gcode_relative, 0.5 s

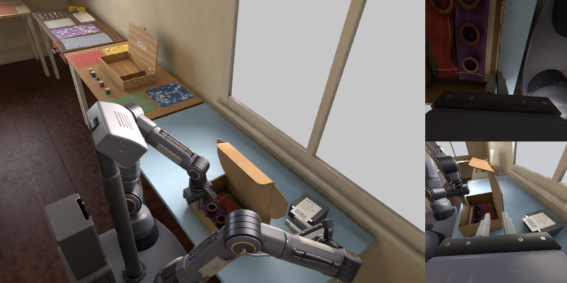R 444 -297 224, 18 93 -31, 98 -19 0, 26. L 287 37 70, 0 0 -100, -100 2 0, 3. Base. Camera -166 -624 1070, 48 61 -63, 81 -59 3

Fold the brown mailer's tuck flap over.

T2 G91 G1 X0.4 Y8.4 Z0.0 A0.0 B0.0 C0.0 S3.9
